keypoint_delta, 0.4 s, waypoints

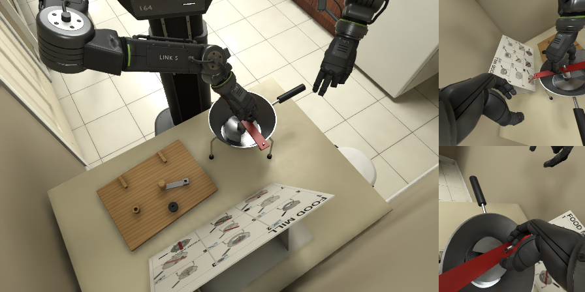R 54 686 471, -1 100 1, 88 2 -47, 33, tips 13 16 105, 20 62 105, 6 62 105, -8 33 55, -18 32 50. L 238 552 467, 0 100 0, 42 -1 91, 36, tips 12 -15 105, 20 -64 105, 5 -64 106, -8 -34 56, -18 -33 50. Base. Camera 857, -1 88 47, 100 1 0

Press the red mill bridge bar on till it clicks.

R501502501522501518482500477t500500500i500500500m500500500r500501499l500500500 L501500501501500504497500496t500500500i500500501r500500500l500500500 B499500500
